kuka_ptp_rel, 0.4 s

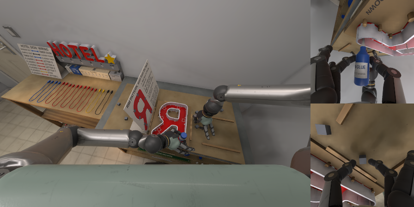R joints 89 54 -123 112 -59 -12 -68, 422 -297 52, -1 0 -100, -84 -54 1, 29, tips 0 -24 145, 23 102 130, 0 23 147, -23 101 131. L joints 38 28 -93 124 -10 -50 -40, 312 -156 115, 30 -71 -64, 93 38 1, 27, tips 0 24 144, 23 -78 145, 0 -21 146, -23 -78 145. Torso joints 894. Base. Head 0 55. Camera 127 -1 729, 57 0 -82, 0 -100 0

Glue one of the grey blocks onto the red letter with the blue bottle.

R: PTP_REL {A1 -1.79, A2 -0.87, A3 -0.50, A4 -1.39, A5 1.91, A6 -1.05, A7 -0.70}
R: GRIP(29.6)
L: PTP_REL {A1 0.25, A2 0.05, A3 0.24, A4 0.27, A5 -0.62, A6 -0.14, A7 0.60}
L: GRIP(12.2)
